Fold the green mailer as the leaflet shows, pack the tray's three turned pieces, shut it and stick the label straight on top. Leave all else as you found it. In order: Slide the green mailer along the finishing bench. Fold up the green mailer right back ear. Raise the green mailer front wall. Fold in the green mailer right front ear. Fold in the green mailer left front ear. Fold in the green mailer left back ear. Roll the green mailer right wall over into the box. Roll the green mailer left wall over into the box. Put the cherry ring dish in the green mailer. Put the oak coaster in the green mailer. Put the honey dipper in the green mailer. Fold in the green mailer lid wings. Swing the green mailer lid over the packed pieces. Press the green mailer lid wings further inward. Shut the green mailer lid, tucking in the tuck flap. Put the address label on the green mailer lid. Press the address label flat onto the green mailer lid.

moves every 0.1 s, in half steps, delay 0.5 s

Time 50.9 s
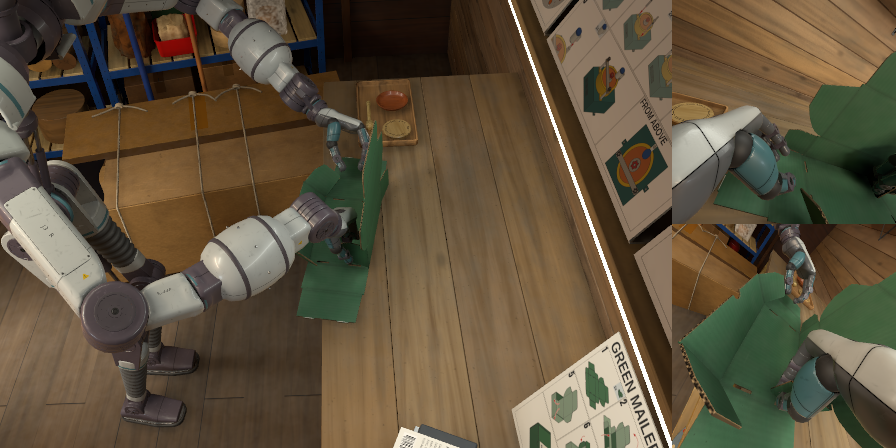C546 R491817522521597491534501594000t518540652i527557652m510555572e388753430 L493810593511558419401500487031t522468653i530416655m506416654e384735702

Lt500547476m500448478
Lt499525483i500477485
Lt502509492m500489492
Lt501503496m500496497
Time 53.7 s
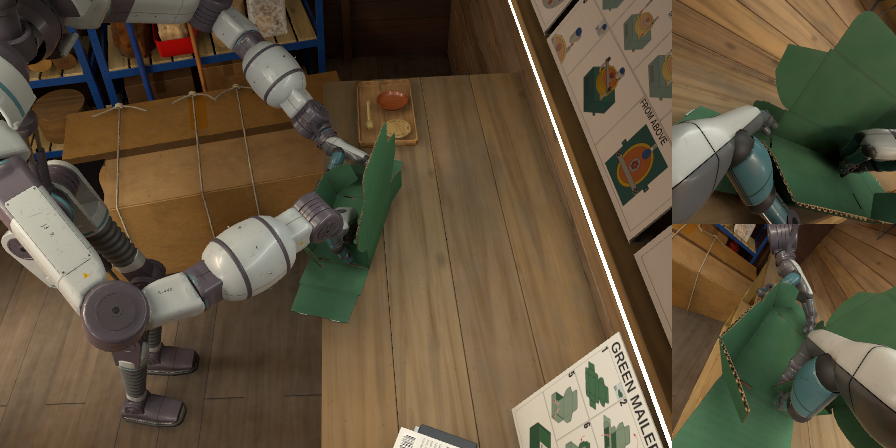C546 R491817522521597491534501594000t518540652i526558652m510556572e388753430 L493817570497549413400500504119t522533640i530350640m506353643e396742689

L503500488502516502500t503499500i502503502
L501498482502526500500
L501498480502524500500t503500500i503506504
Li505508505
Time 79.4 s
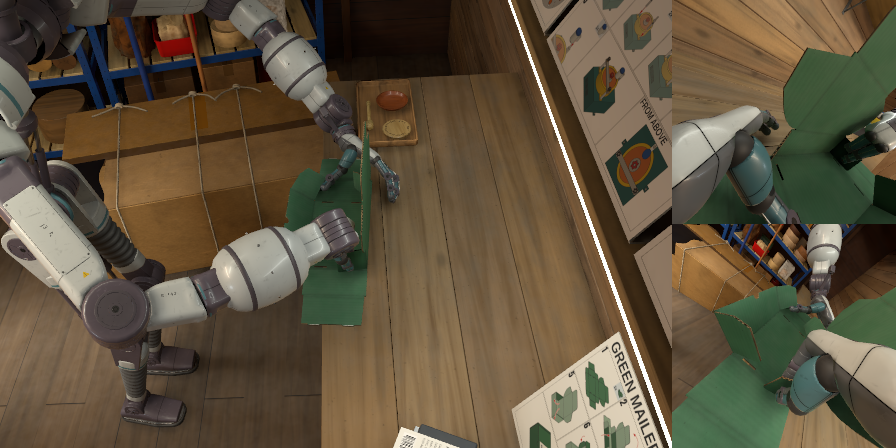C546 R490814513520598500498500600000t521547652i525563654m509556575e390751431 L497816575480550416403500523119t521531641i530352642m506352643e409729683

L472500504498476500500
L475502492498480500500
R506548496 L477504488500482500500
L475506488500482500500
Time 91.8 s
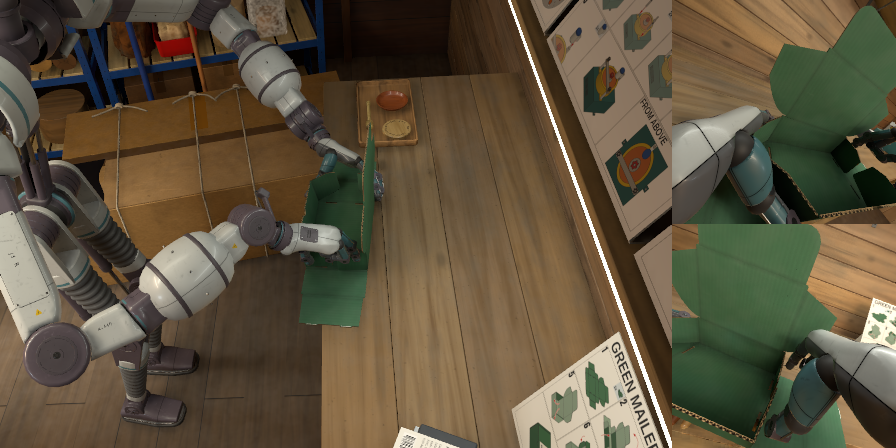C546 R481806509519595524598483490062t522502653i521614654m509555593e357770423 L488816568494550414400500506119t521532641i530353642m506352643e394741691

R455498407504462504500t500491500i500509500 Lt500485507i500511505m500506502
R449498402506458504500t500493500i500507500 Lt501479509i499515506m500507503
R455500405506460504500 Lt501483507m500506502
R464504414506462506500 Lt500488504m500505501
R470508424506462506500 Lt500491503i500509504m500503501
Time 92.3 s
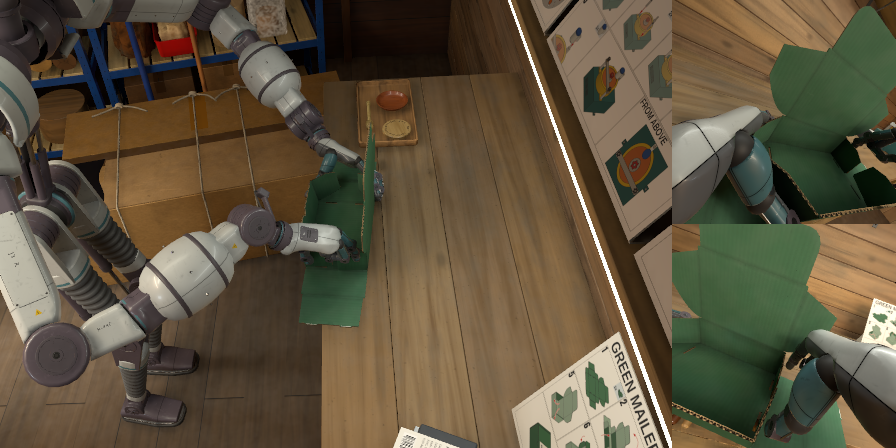C546 R478806504516595526599484498066t522499653i521617654m509555593e354764416 L488816568494550414400500506119t521531641i530353642m506354643e394741691

R476510426504464504500 Lt500494502i500507503m500502501
R479514427504464504500 Lt500498501i500504502m500499500
R481516427504462502500 Lt500501499i500502500m500498499
R478522419504454504500e495526510 Lt500502498i500501500
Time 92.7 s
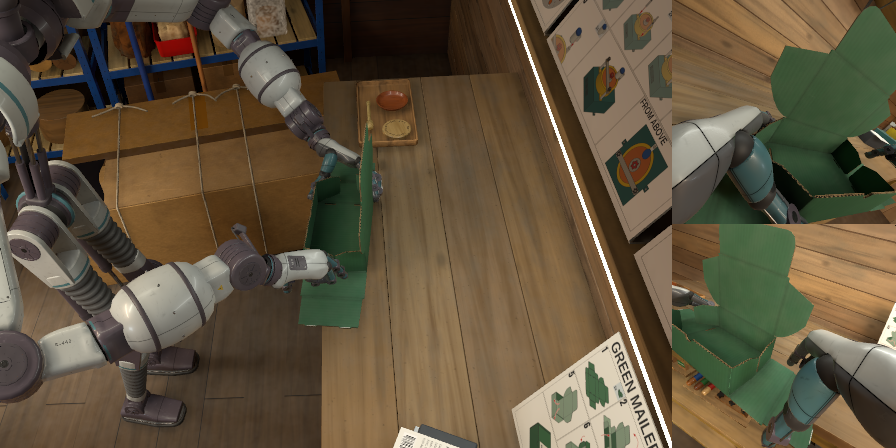C546 R469807486506595532596486525077t521492653i521624654m509555593e346744400 L487816568494550414400500506119t522523646i530357645m506358645e394741691

R475528414504448504500 Lt500503498i499500500m500498499
R478538425504456502500 Li500500501m500498500
R484550443502470502500 Lt500502499
R487564467 Li500504501
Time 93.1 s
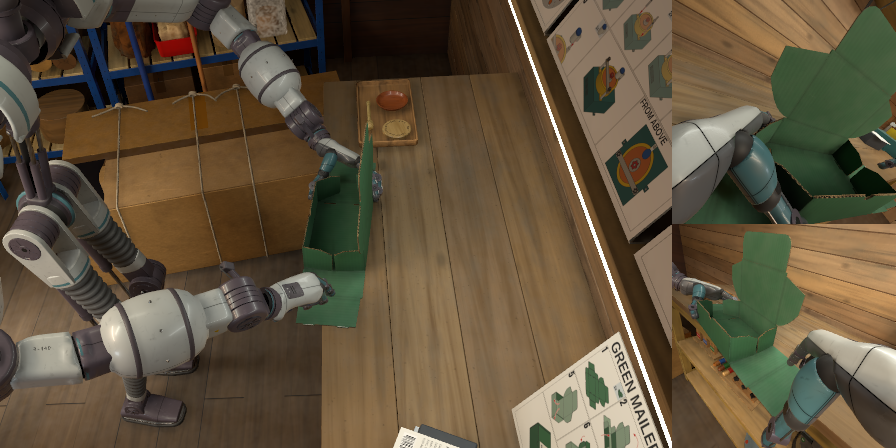C546 R464809472496594534587486547077t521492653i521624654m509555593e344736396 L487816568495550414400500506119t521525645i530357645m506358645e394742691

R493566482500494502500 Li500504501
R496546494
R500520498 Lt500498501i500504502m500501500
Lt500496502i499506503m500502500
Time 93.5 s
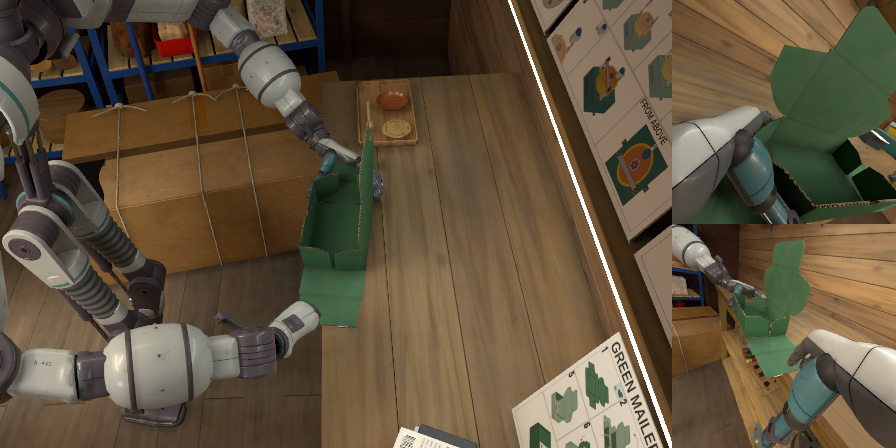C546 R460815458487593534571485568077t521492653i521624654m509555593e345743399 L488816568495550414400500506119t521528643i530354643m506355645e394741691

Lt500495502
Lt501494503i500506503m500502501
hold
hold
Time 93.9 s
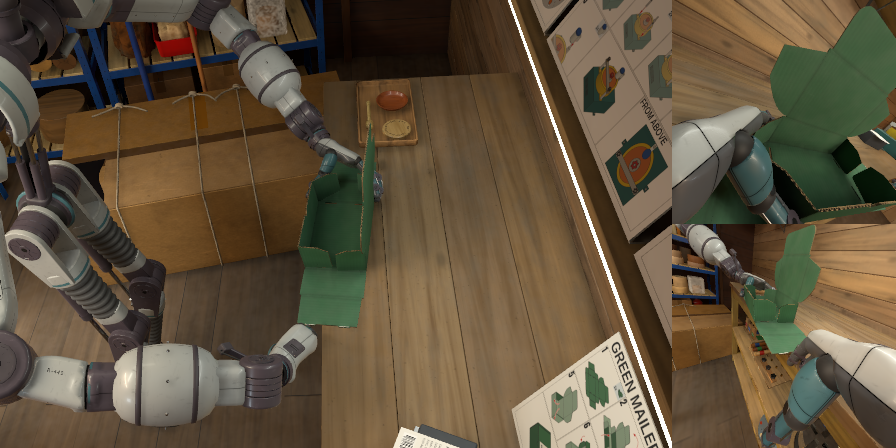C546 R459826455485593534568485572077t521492653i521624654m509555593e346748402 L488816568494550414400500506119t521529642i530354643m506355645e394741691

L498498500t500496502
L496494500t500497501i500504501
Lt500498500i500503501
Lt500499500i500502501
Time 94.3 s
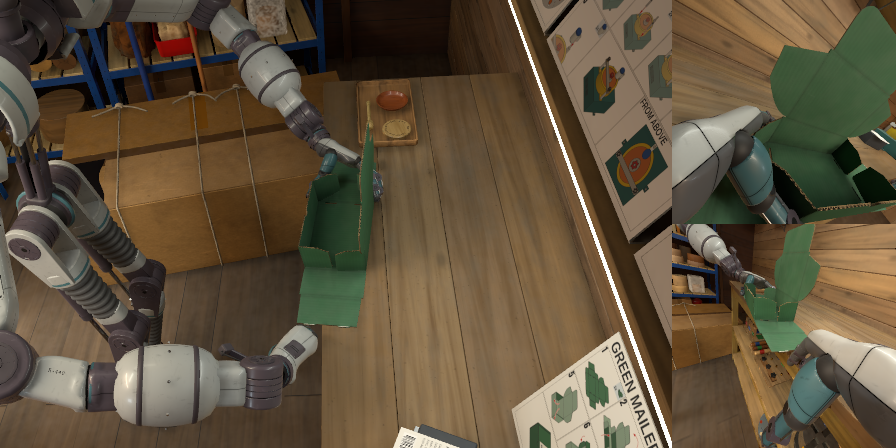C546 R459826455485593533568486572077t521492653i521624654m509555593e346748402 L487816568495550414400500506119t521528643i530356644m506356645e394741691

L498500500m500500501
Lt500501500
Li500502501
hold
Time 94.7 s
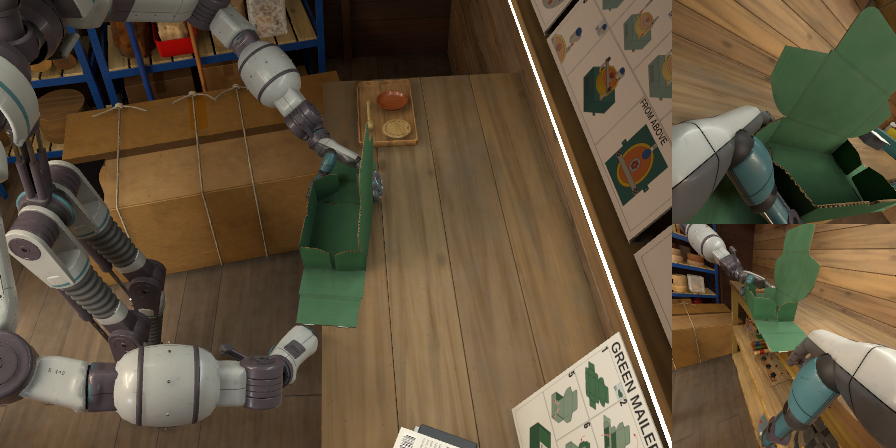C546 R459826455485593533568486572077t521492653i521624654m509555593e346748402 L487815568495550414400500506119t521527643i530356644m506357645e394741691

Lm500500499
R500500506 Lt500501499
R503500520500502500500
R506502532
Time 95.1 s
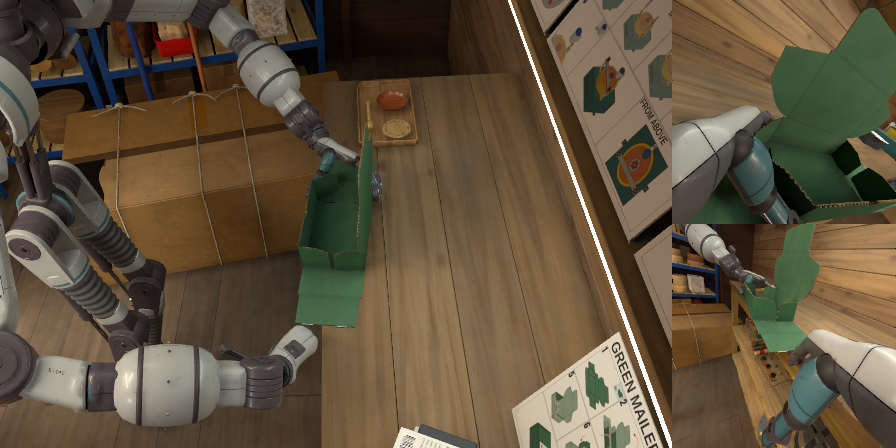C546 R459826455485593533568486572077t521492653i521624654m509555593e346748402 L487815568495550414400500506119t521528643i530355644m506356646e393741691

R507502538 Lt500498501
R506492530e508494499 Lt500495503i499505503m500501501
R505472516 Lm500502501
R507452508500494500500 Lt502495502
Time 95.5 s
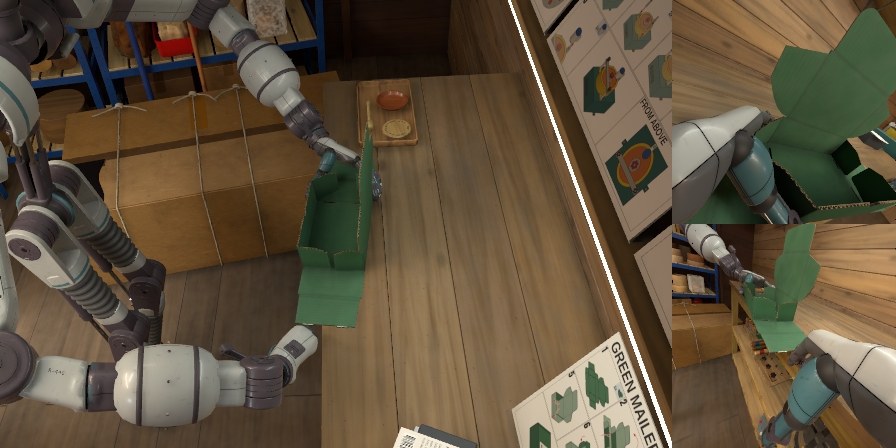C546 R459826455485593533568486572077t521492653i521624654m509555593e346748402 L487815568494550414400500506119t521529642i530354643m506355645e394741691

R508446505500486500500i501504499 Lt503497501i500504501m500501500
R515442511500480500500t500502500i501501500 Lt503498501i500503501
R520440521500476498500t500506501i501496501m500500499 Lt502499501m501500500
R522444530502476494500t500514502i501487502m500500496 Lt501500500i500502501
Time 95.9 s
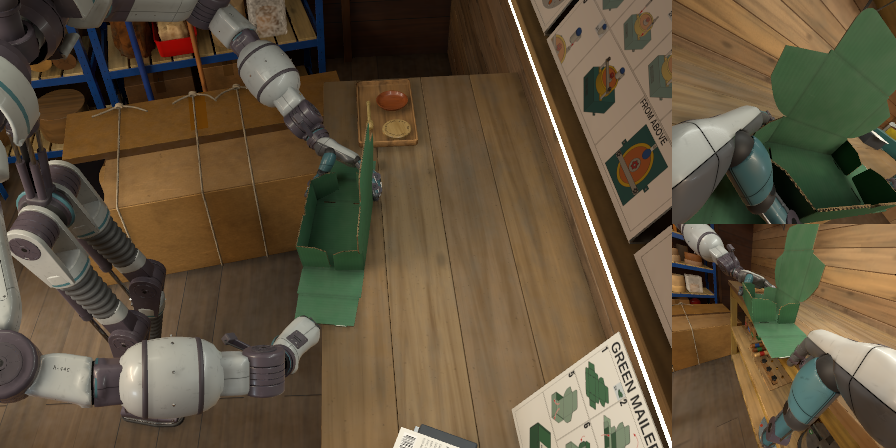C546 R460824462485593533569486571075t521492653i521621655m509555593e347747402 L487815568494550414400500506119t520529643i529354644m505356645e394741692

R523450540505474488500t501525503i502477502
R522458547507476485500t501524502i502479501m500500496
R522464551507476483500t501526498i502477498m500500496
R524468554505478482500t499491498i499509498m500500505e532510520 Li500502501m499500500
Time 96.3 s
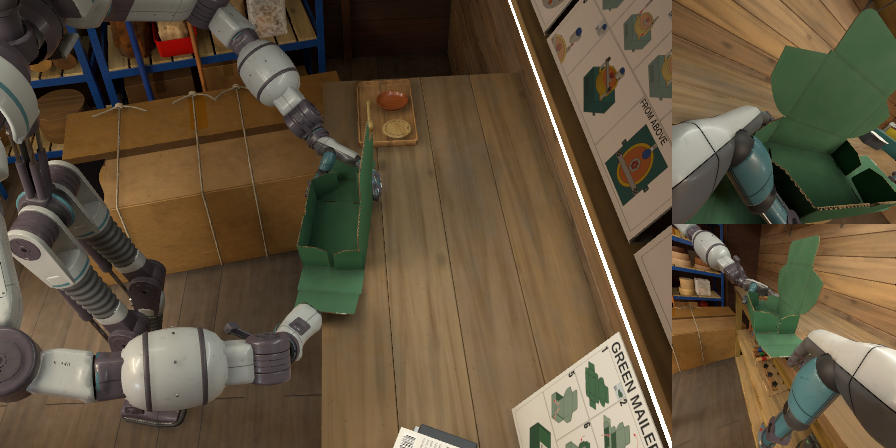C546 R463813463482593531561485578072t522494653i521619655m509555592e352745403 L487815568494550414400500506119t521528643i529354644m505356645e394741691

R524472556504478480500t499489498i498518497m500500503e532508520
R524470558502480478500t499506498i499502498m500500503
R522466556500480476500t500512499i500493498m500500502
R522462557496482478500t500494499i499509499
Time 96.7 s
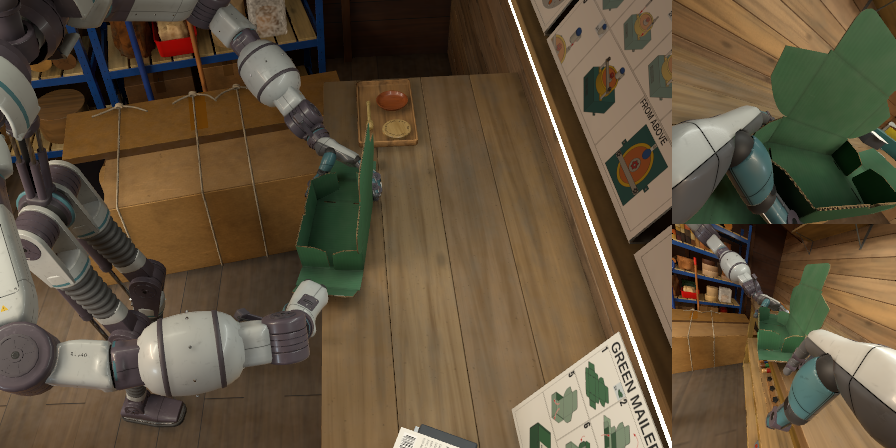C546 R467804472486594532546477586028t523523656i523589657m509555587e358747406 L487815568494550414400500507119t520529643i530354643m506355645e394740691

R520462557497484480500t500484500i499521499
R521468561497488484500t500498500i499507500 Lm501501500
R517478565497490488500t500502500i499501500 Lt499500500
R515486567500492494500t500499500i499502500
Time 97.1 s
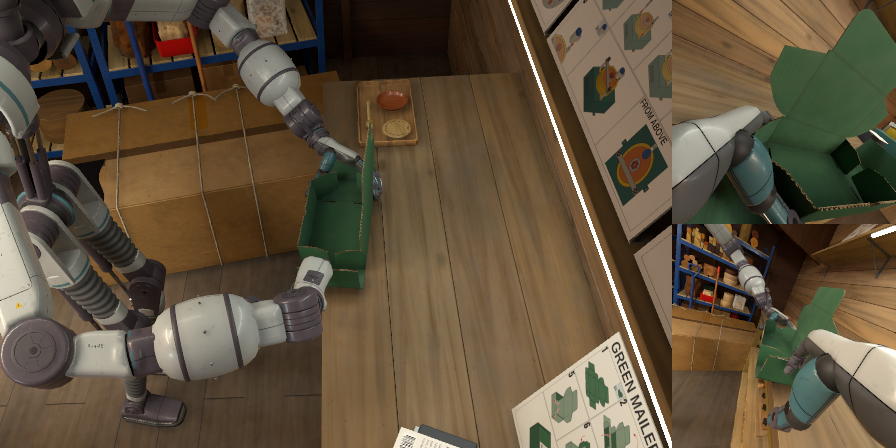C546 R472797483496594533529470591028t521524654i522591654m509554591e364748410 L487816568494550414400500506119t522529643i529353643m505355645e394741691

R511500567502496496500t500496500e528512526 Lt499499501i501504502
R508514560506500498500t500499500i500501501e518516523 Lt500498501i501505503
R505522544508500499500 Lm500502501
R504526528510500499500t500502500i501495501 Lt501496501i500505502
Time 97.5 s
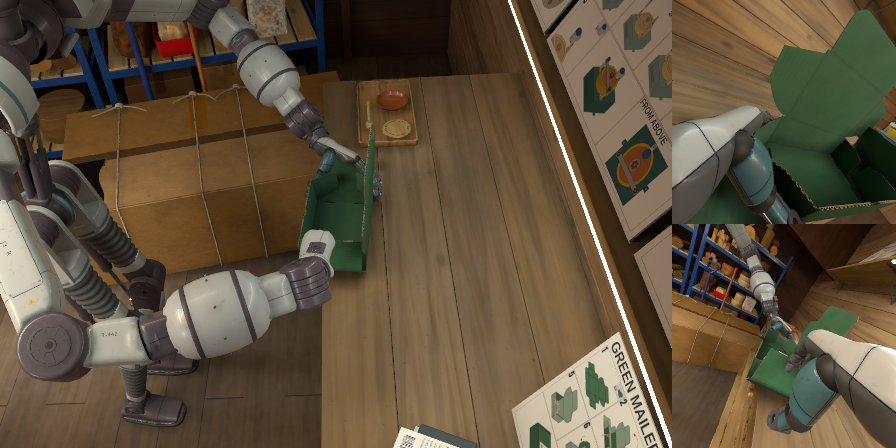C546 R476791495504595530517469594041t522517654i521603654m509554593e370749414 L487815568495550414400500506119t522529642i529353643m506355645e393741691

R501526520510500497500t500503500i501495500
R501526516510502497500t500504500i501495500 Lt501498501i500504501
R501526512510500497500t500504500i500495500 Li500503501m500501500
R501526510510500499500t500503500i500495500
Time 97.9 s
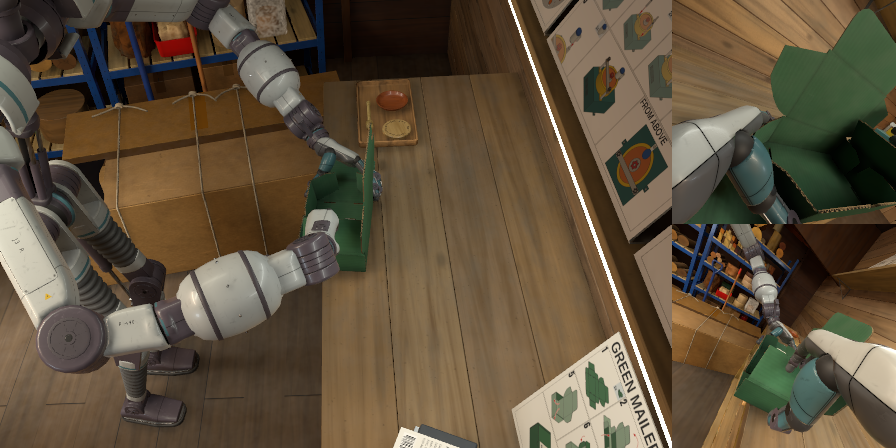C546 R478792507505594533514466593045t522514654i520605654m509554593e374753419 L487815568495550414400500506119t521530642i530353644m506355645e393741691

R501524510508500499500t500504500i500495500 Li500503502
R503520508508500499500i501495500 Li500504502
R500518506506500498500t500504500i501495500 Lm500501501
R500516506504500498500t500504500i501495500 Li500503502
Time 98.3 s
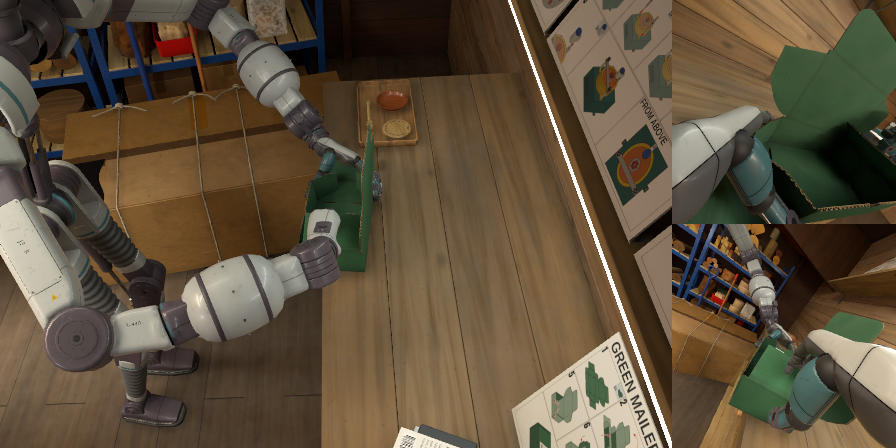C546 R479796510506592539514460591040t522517654i521601655m509554593e373758422 L487815568495550414400500506119t521529642i530354643m506356645e393741691

R500512506504500500500t500504500
R500510506t500504500i500495500 Li500503501
R500510506t500504500i500495500 Lt501499500i500503501m500500499
R500508506t500504500i500495500 Lt501500500i500502501
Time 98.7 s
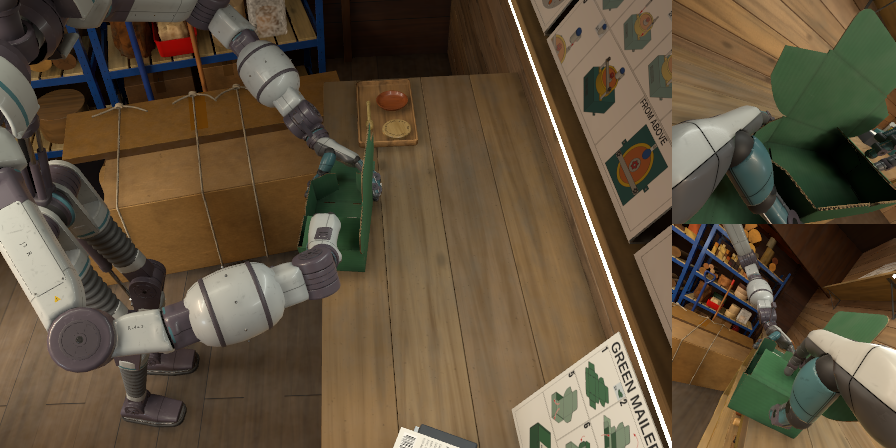C546 R479800513507589546513454588034t521522654i521597655m509554593e372761425 L487815568495550414400500506119t521529643i530354643m506356645e393741691

R500508506496500500500t500505500i501495500
Rt500500499i500499500 Lt501500500i500503501
R500504502t500505498i500495499m500500499 Lm500501501
Rt500504499m500500498 Lt501499501m500500501
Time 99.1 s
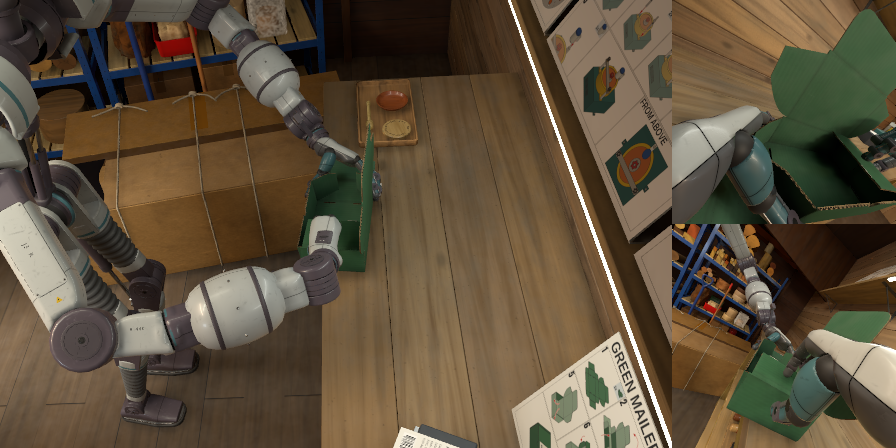C546 R479802514507587548513451586027t521526654i521593655m509554593e372763426 L487815568495550414400500506119t521529643i530354644m506356646e393741691

Rt500505499i501494499m500500497 Lt500497501i500504502m500501501
Rt500503500
R498502500498500500500m500500498 Li500504502
R500504502494500500500 Lt501498501
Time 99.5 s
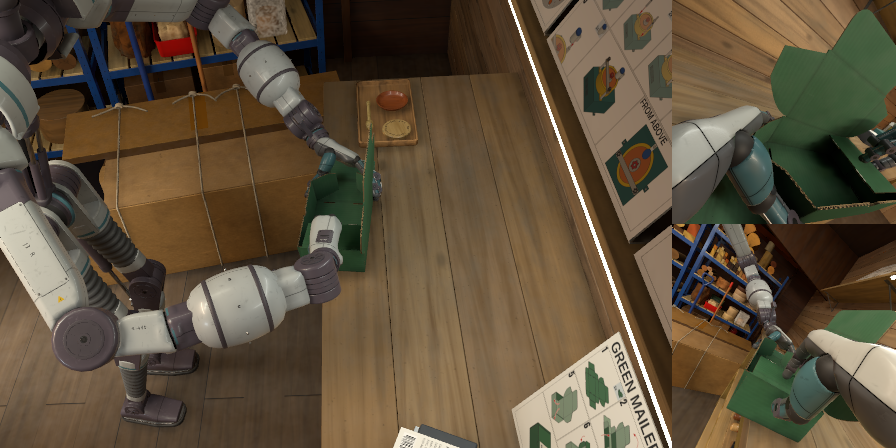C546 R480803515507588547513452587022t521530653i522590655m509554593e373763427 L487815568495550414400500506119t521529642i530354643m506355645e393741691

R500508502488500501500t500503500 Li500503502
R500510504478500504500 Lt501499501
R500510504472500504500
R500510506470500506500 Lt501500500i500503501
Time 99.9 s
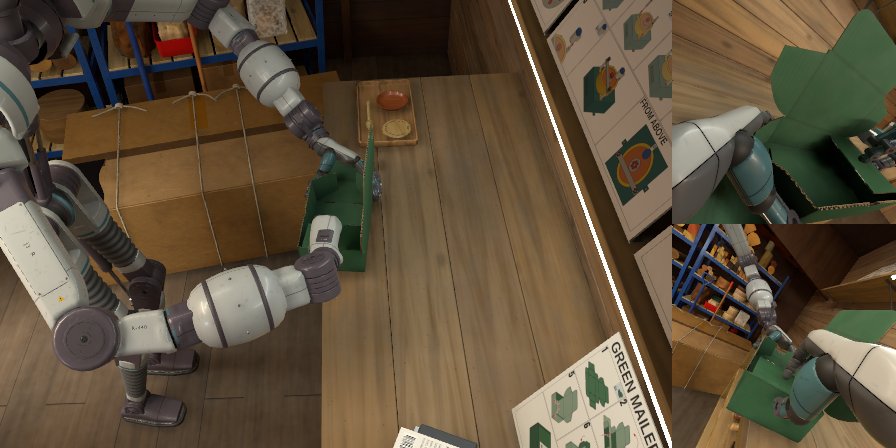C546 R480803515507588547513453587018t522532653i522588654m509554589e373763427 L487815568495550414400500506119t521529642i530354643m506356645e393741691

R500512504470500506500e530464494
R500512504468500506500 Li500502501m500499500
R500510502466500505500t500503499i500497500
R500512504468500504500
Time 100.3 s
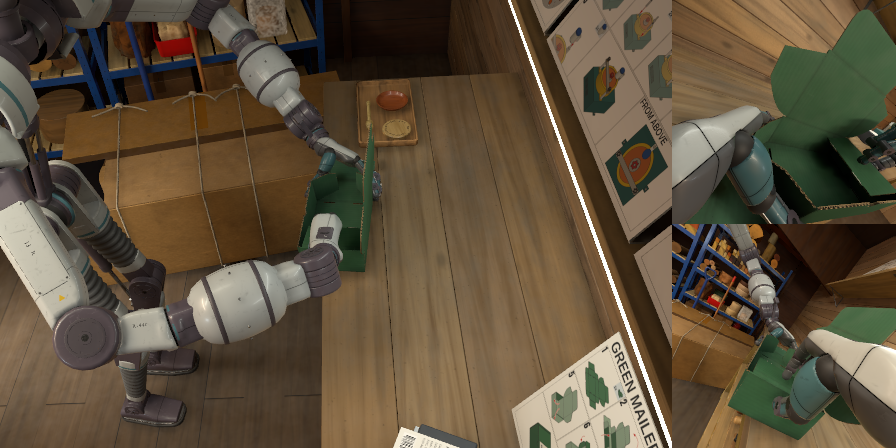C546 R480804515506592538514462591017t521533653i522587654m509555589e376760426 L487815568495550414400500506119t521529643i530354643m506356645e393741691

R500514502470500504500
R502516498474500504500
R502516494478500504500i500497500
R502512494486500503500
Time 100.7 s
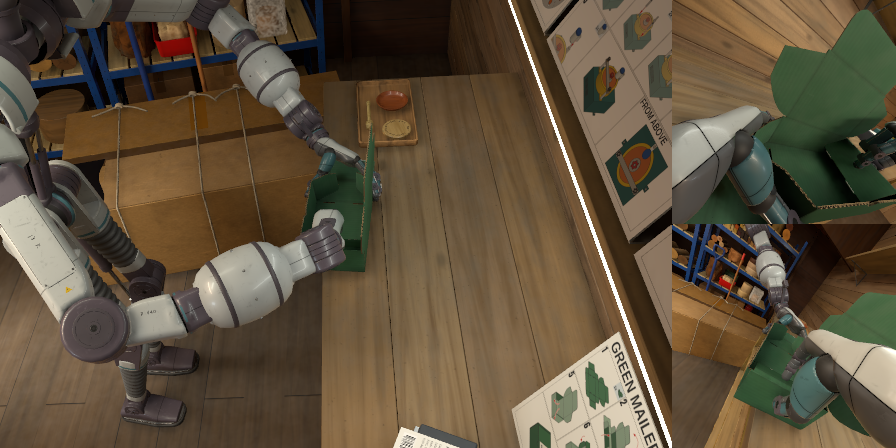C546 R479806516502599515515485598014t522535653i523585654m509554589e382753425 L487815568495550414400500506119t521529642i530353643m506355646e393741691

Rt500501500 Lt499500500
Ri500497500
Rt500502500
Ri500497500m500500499
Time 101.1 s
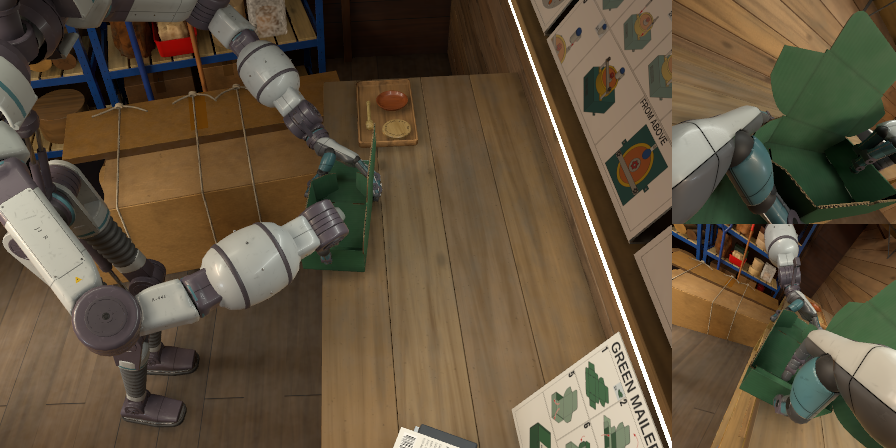C546 R479809515499600497515503599012t522537652i523584654m509554589e387750427 L487815568495550414400500506119t522529642i530353643m506355646e393741691

Rt500504500i500496499
R500500500t501505499i501494499m500500497
Rt501506499i501493499m500500496
Rt500505499i500495499m500500496
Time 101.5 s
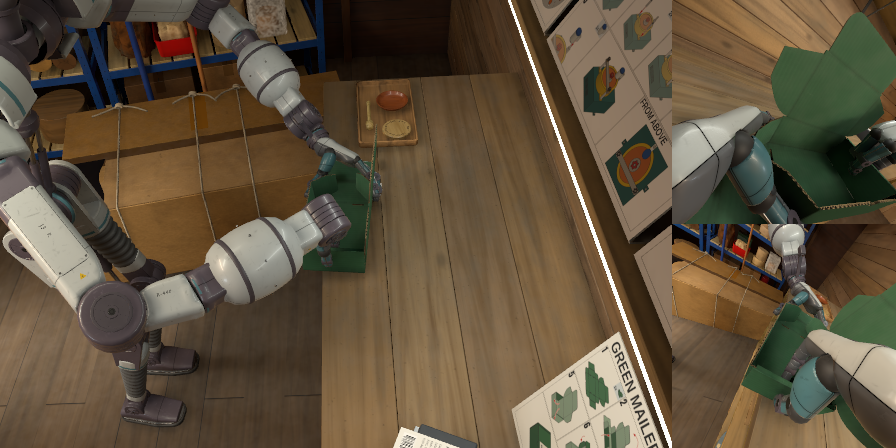C546 R479810514499600495515505599011t522537652i523583654m509554589e388749428 L487815568494550414400500506119t521529642i530354643m506355646e393741691

Rt500503500i500497500m500500496
R498500502t500501500i500499500
Rt499500500i500501500m500501500
Rm500500502
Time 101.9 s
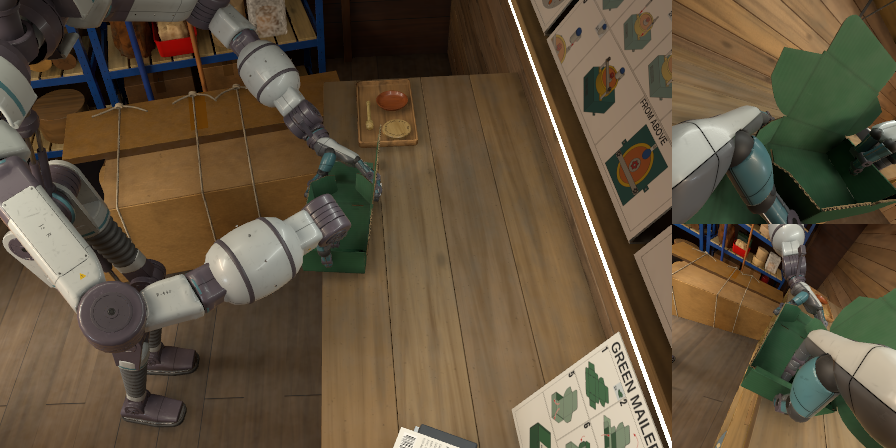C546 R480809514499600495515505599009t522538652i523581654m509555586e388749428 L487815568494550414400500506119t521529642i530354643m506355646e394741691

R500500500t500499500i500501500m500500504
Rm500499504
Rm500500504
Rm500500503
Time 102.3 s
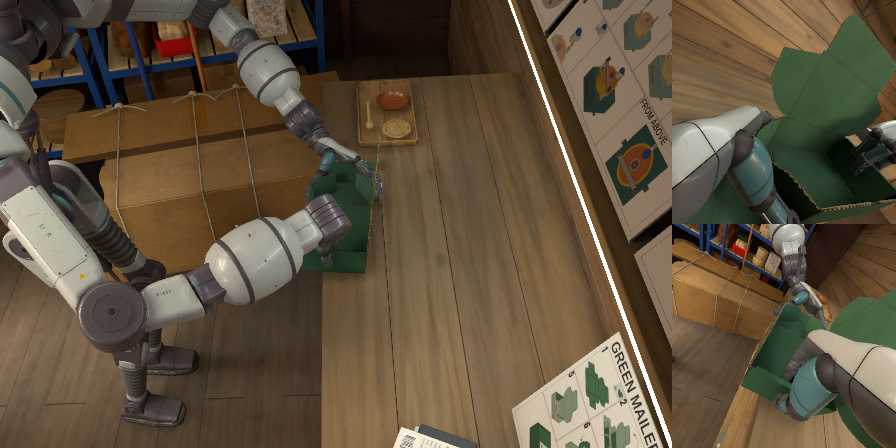C546 R479809514499600495515505599009t522538653i523581655m509555582e388749428 L487815568494550414400500506119t521529642i529354643m506355646e394741691

Rm500500503
Rt501508498i501491498m500500501
R500504500t502516496i503483496m500500498
Rt501516496m500500497
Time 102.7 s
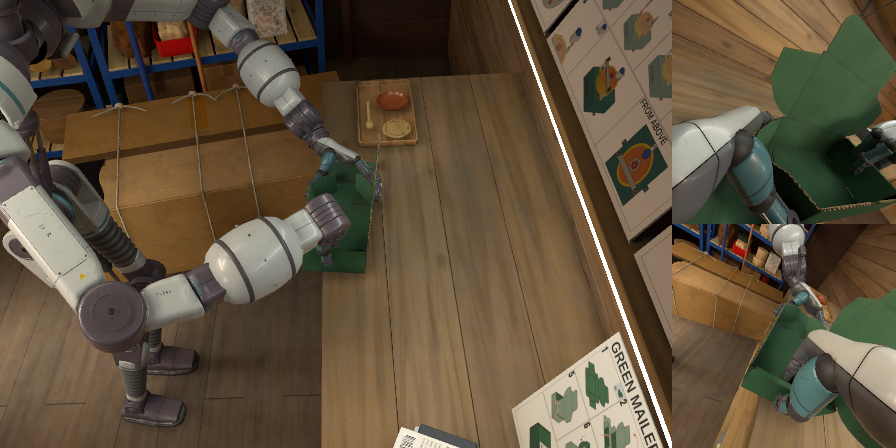C546 R479809514499600495515505599012t521536653i523583655m509554587e388749428 L487815568494550414400500506119t521529642i529354643m506355646e394741691

Rt501516495i502487496m500500497
Rt501516495i501488496m500500497
Rt502517495i502487496
Rt502518495i502486496
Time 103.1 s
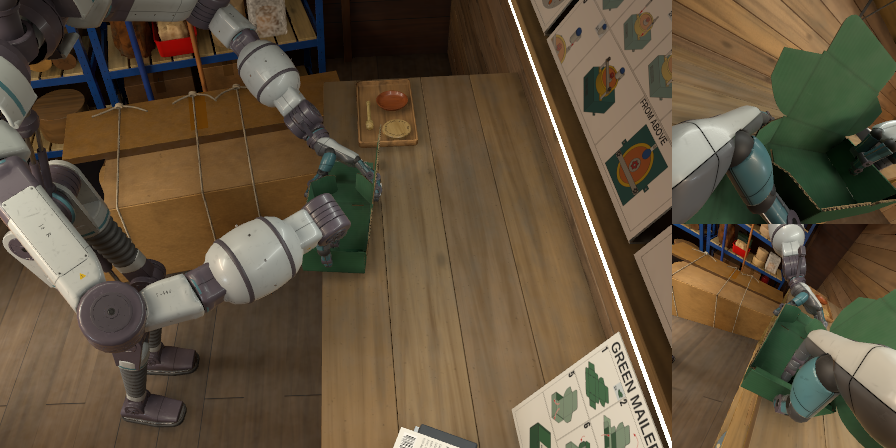C546 R479809514499600495515505599006t522539652i524578654m509554588e388749428 L487815568494550414400500506119t520529642i529354643m506355646e394741691

Rt502519494i502485495m500501499
R500500500508500497500t502520494i502484495m500501498
R500500498518500497500t503521493i503483494
R498500494528500496500
R498502494534498493500t502522492i503481493
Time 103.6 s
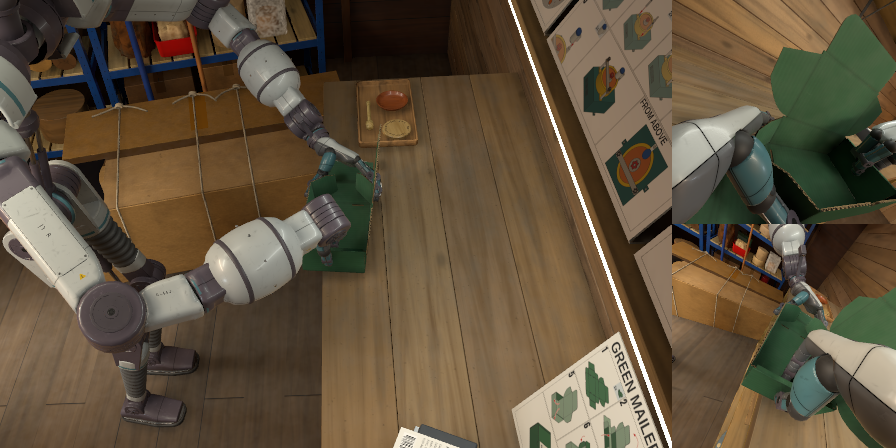C546 R479809514499600495515505599003t522542652i524576654m509554584e388749428 L487815568494550414400500506119t520529642i529354643m506355646e394741691

R500502496528500494500t502523492i503480493m500500499
R500502500t503522492i504480492
R500500504t502522492i503482493
Rt503523491i503481492m500500499
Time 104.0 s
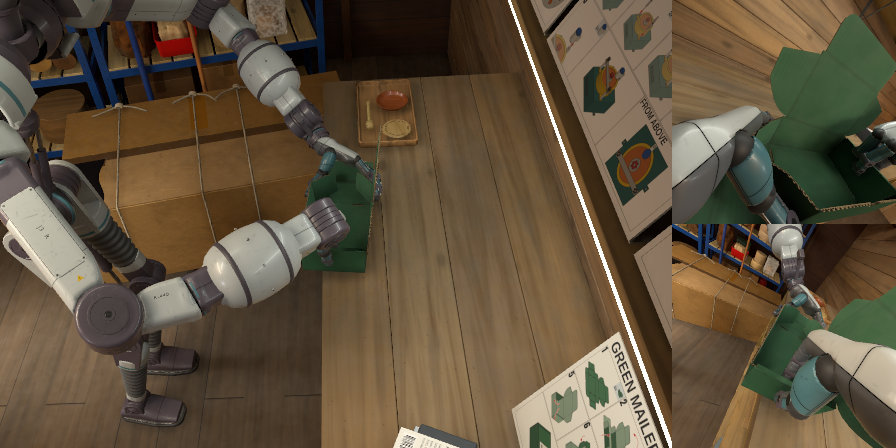C546 R479809514500600502515498599001t522543652i524575654m509555583e384752426 L487815568494550414400500506119t520529642i529353643m506355646e394741691

Ri503480492
R500502504t503523490i504479491m500500498
R500506504t503518493i503485494
R500512504t502514496i502489496
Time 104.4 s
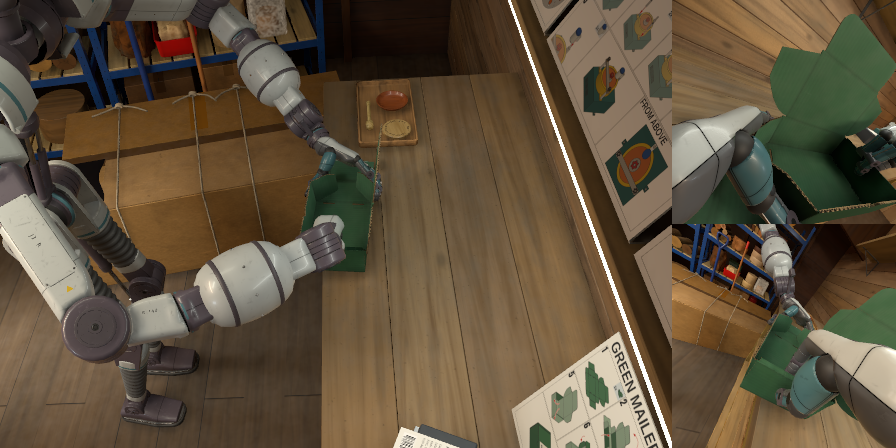C546 R479809513503599516515483597000t522547651i525571653m509555582e380755425 L487815568494550414400500506119t519529642i529353643m506355646e394740691

R498518504t502510497i501491497m500501499
R498524504t501508498i500493498
R498528504t501507498i500495498
R500528504t501506498
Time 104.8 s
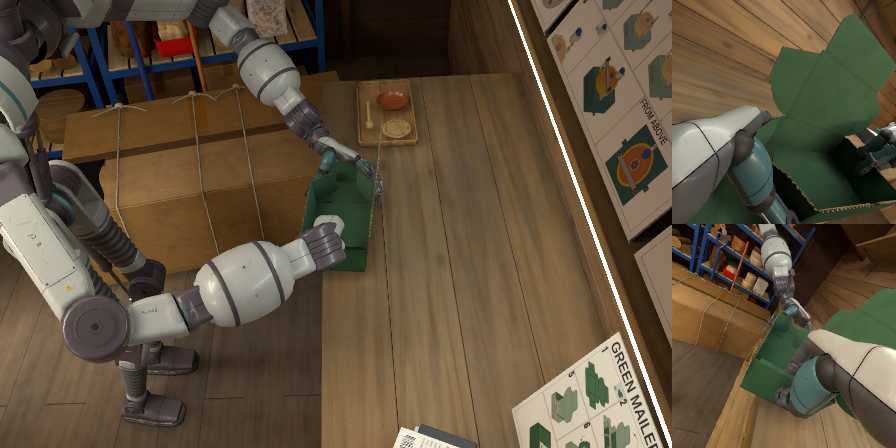C546 R480810513503599516515483597000t522547651i525571653m509555580e380755425 L487815568494550414400500506119t519529642i528353643m506355646e394740691

Ri501496499
Rt500506498i500497499
Rt500506499i500498500
hold
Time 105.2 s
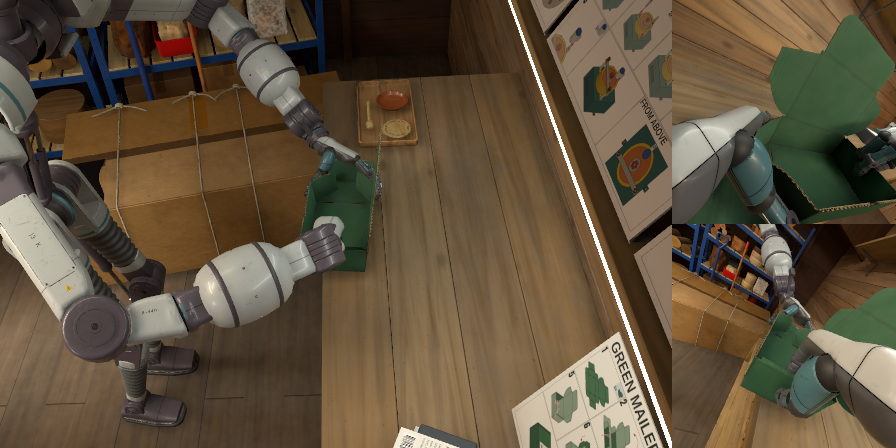C546 R479810513503599517515483597000t522546652i524571653m509557578e380755426 L487815568494550414400500506119t519529642i528352643m506355646e394741691

R498526500t500506499
Ri500499499
hold
Rt501506498
